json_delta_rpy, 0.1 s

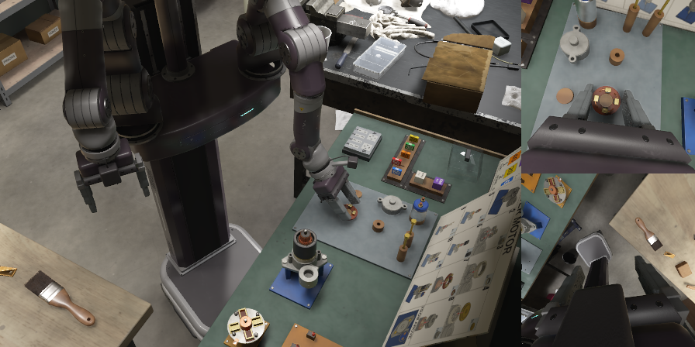R 284 -332 354, 0 0 -100, -26 -97 0, 94. L 412 206 30, 56 25 -79, 41 -91 0, 53. Base. Camera 1002 -486 1119, -56 39 -73, 60 80 -4

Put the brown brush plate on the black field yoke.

{"left": {"position": {"x": -0.7, "y": 0.1, "z": -0.2}, "rotation": {"roll": -0.4, "pitch": -0.1, "yaw": 0.0}, "grip": 0.42}}
